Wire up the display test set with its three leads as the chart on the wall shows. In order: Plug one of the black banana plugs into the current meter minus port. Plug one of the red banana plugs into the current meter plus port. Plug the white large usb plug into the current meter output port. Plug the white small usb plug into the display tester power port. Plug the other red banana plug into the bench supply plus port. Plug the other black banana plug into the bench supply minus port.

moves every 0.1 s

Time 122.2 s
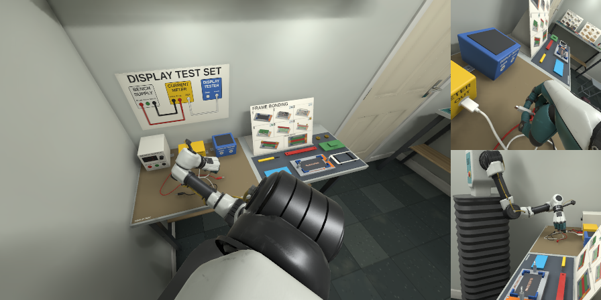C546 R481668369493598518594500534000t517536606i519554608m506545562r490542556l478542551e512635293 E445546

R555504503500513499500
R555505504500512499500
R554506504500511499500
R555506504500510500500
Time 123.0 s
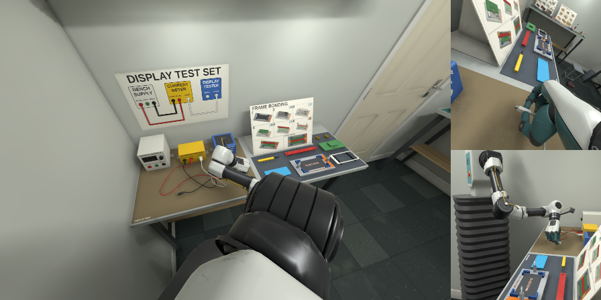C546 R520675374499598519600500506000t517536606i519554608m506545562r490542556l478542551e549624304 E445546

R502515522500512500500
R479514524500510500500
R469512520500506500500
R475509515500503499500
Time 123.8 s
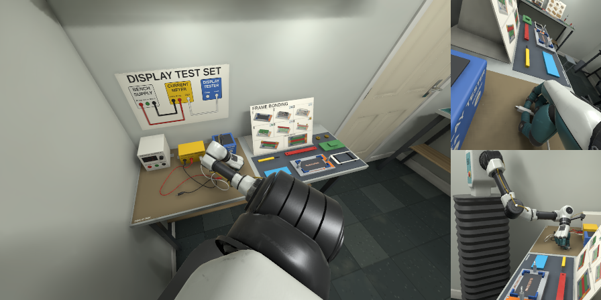C547 R513682383501598518600500494000t517536606i519554608m506545562r490542556l478542551e530627309 E445546

hold
hold
hold
R499499499t502507497i501492495
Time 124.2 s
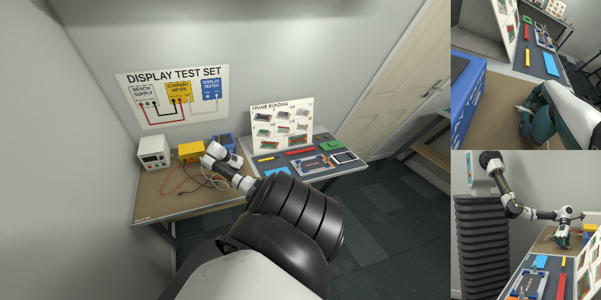C547 R513682383501598519600500494000t517536606i519554608m506545562r490542556l478542551e530627308 E445546

Rt500501499i500498499
R500499499t500498500i500502500
Rt500496501i500504500
Rt500493500i500511499m500499502r500499501l500499501
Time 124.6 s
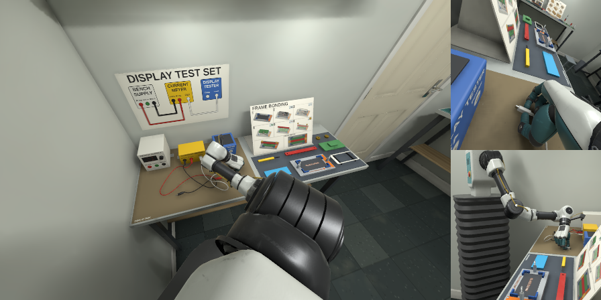C547 R513682383501598519600500494003t517533607i519557608m506545562r490542556l478542551e530627308 E445546

Rt500493501i499510499m500499506r500499504l500500503
Rt500498500i499506500m500500507l500499504
Ri499501500m500500506r500499507l501498506
Rm500500505
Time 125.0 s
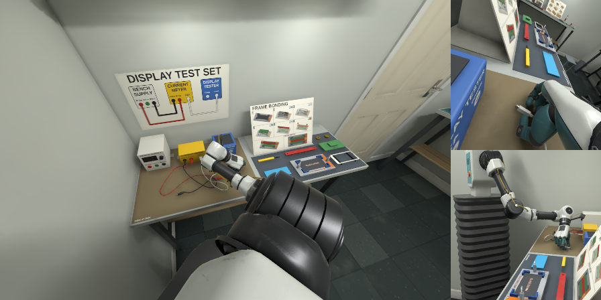C547 R513682383501598519600500494010t517529607i518565608m506544570r490541563l478540557e530627308 E445546

R499496499m500499505r500499504l501500502
R499492500501500500500r500500502l500500502
R499487501504499499500
R498486502507498498500
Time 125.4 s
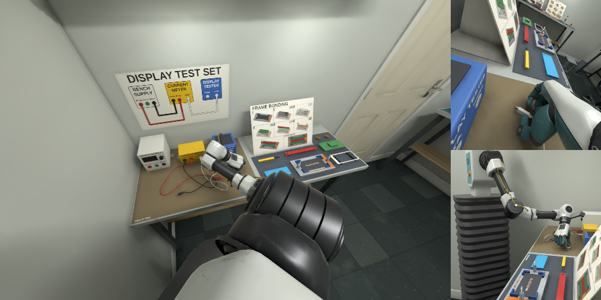C547 R513679384502598521600499495009t517529607i518564608m506543574r490540566l478540559e531627309 E445546

R498490501509497497500l501499501
R497495501510497497500
R498497500511497497500
R497497501513497497500
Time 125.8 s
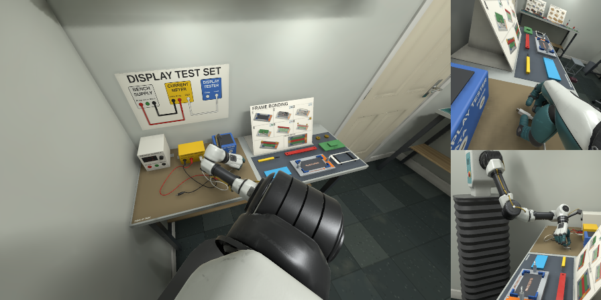C547 R512677385504594534600496498009t517529607i518564608m506543574r490540566l479539560e532629305 E445546

R497499501516496496500
R496500502519495495500
R496500503519495495500
R496500502518495495500
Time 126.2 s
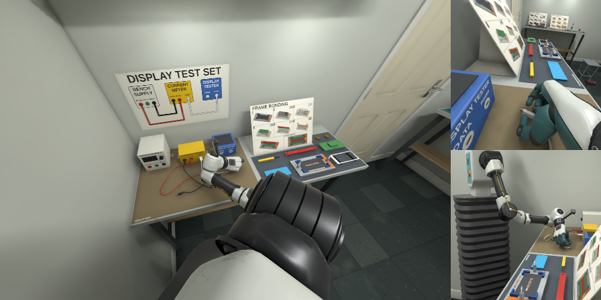C546 R511677387507584554599490503009t517529607i518564608m506543574r490540566l479539560e532632299 E445546

R496501502516495496500
R497501501513496497500
R498500500508498498500
R499499500
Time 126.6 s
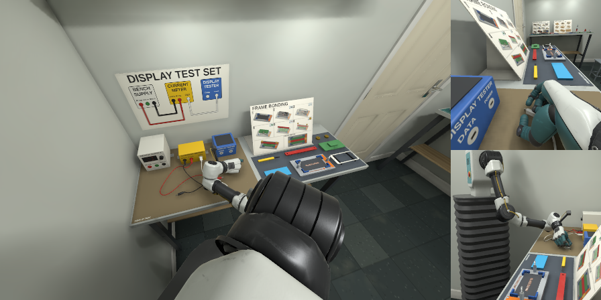C546 R510677388507575566599486505009t517529607i518564608m506543574r490540566l479539560e531634295 E445546

hold
hold
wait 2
R499500499501506500500
R499501499501512500500
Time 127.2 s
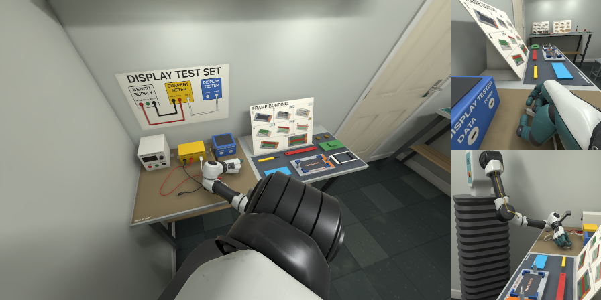C546 R510678388509574566599486503009t517529607i518564608m506543574r490540566l479539560e530634295 E445546

R498502499501513500500
R498501500501509500500
R499501500
R499501499
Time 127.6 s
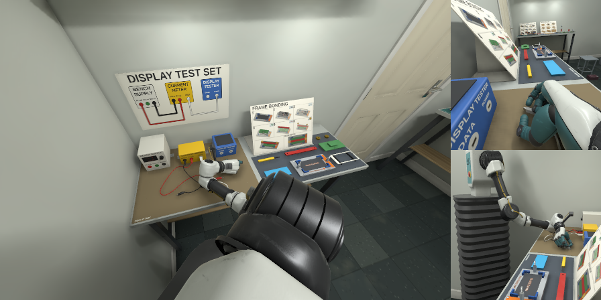C547 R510679388517573566599486490009t517529607i518564608m506543574r490540566l479539560e524634297 E445546

R500501499
hold
hold
R499498499500502500500
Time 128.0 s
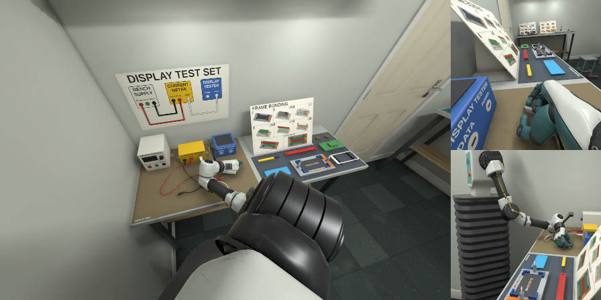C546 R510679389517573566599486490009t517529607i518564607m506543574r490540566l479539560e523634297 E445546

R499496500500505500500
R499497500501507500500
R498498501501507500500
R499500500
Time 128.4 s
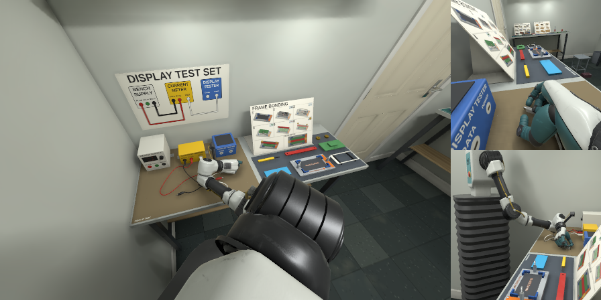C546 R510679389522573565598486483009t517529607i518564608m506543574r490540566l479539560e520633299 E445546

R499501500
hold
R500501499
R501501498501500500500
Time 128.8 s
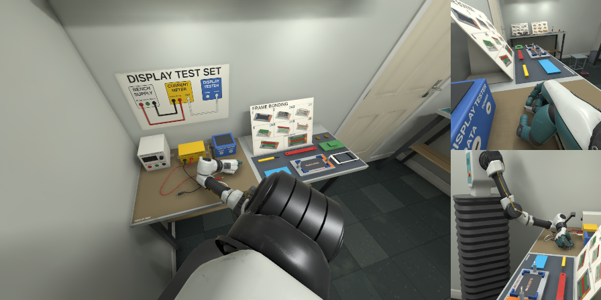C546 R510679389523573565597486482009t517529607i518564607m506543574r490540566l479539560e519633300 E445546

R502501498502500500500
R503501498503500499500
R503501498503500499500i499500501
R504501498502500501500r501500501
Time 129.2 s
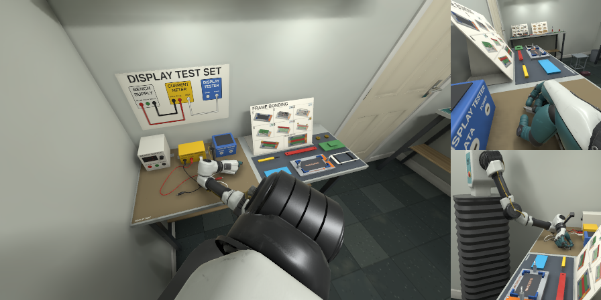C546 R511679389523571567597486481009t517529607i518563607m506543574r490540565l479539560e520633299 E445546

R505502498500500502500i499501502
R506503498497500504500i499502502
R506503498496500505500
R506504498495500507500i499504503
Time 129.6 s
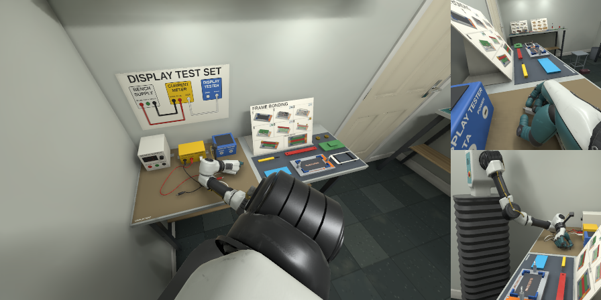C546 R512679389520573565598490481008t517530607i518562606m506543574r491540566l479539560e523633299 E445546

R505505499495500508500r499500501
R504506499494500508500
R503504500495500508500i500501500
R502505499495500507500i500499499
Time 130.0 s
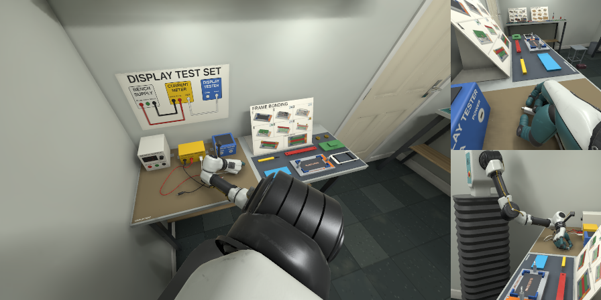C546 R513681388513579560598498481010t517529607i517566609m507543572r490540566l479539560e527632301 E445546

R501505499497500506500m499501503
R501505499498500503500i500499499m499501504
hold
Rm500501505
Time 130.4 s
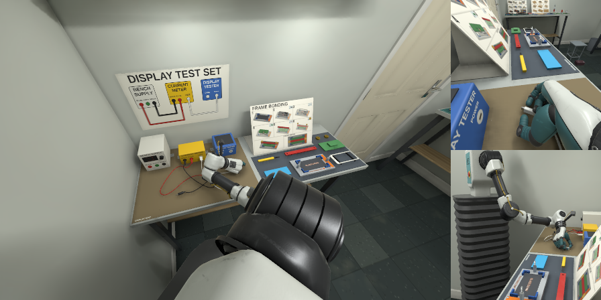C546 R514681388509581557598503481009t517529607i517565608m506543571r490540566l479539560e529632302 E445546

hold
Rm500501506r500501501
hold
Rm500501507
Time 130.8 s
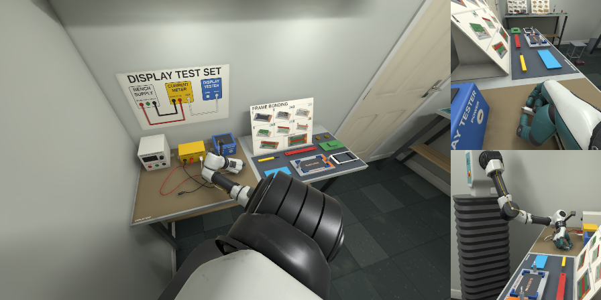C546 R514681388509582557598502481009t517529607i517565608m506543572r490540566l479539560e529632302 E445546

hold
Rm499502507
Rm499502507
hold
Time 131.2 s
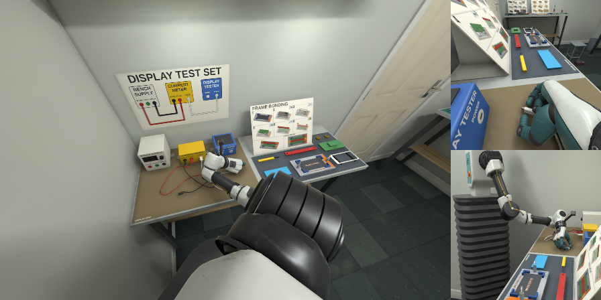C546 R514681389509582557598502481009t517529607i517565608m506543573r490541566l479539560e529632302 E445546

Rm500503507
R501504498t500498500i500502500m500503507
R501500498
R501496498m499503507
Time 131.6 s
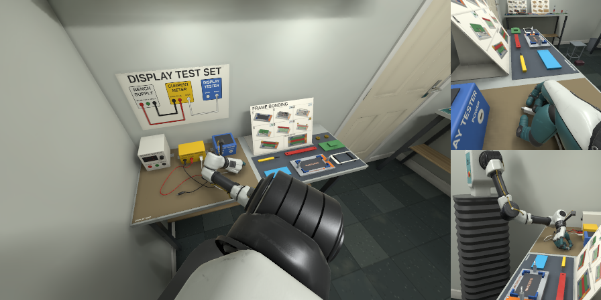C546 R514680388509582557598502481012t517528607i517566608m506543575r490541567l479539560e530632302 E445546

R500492499500500498500r500499500
R499490500498500496500
R495492501496501491500r500500499
R493495500493501486500m500500497
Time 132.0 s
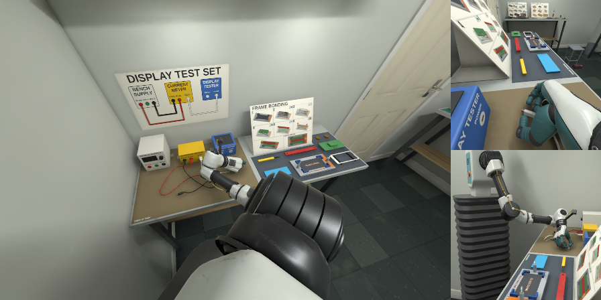C547 R513678388513583555598497481014t517528607i518567608m506546580r490540567l479539560e527631302 E445546

R491499500492501484500m500499496
R493499500492501485500
R495500500494501489500
R497499499496501493500m500499498
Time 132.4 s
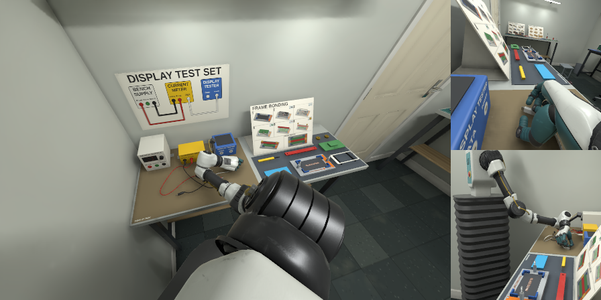C547 R512678388529584546595477481013t517527607i518567608m506545576r490540566l479539560e516630305 E445546

R499499499
hold
R500499499500500500500
R500498499
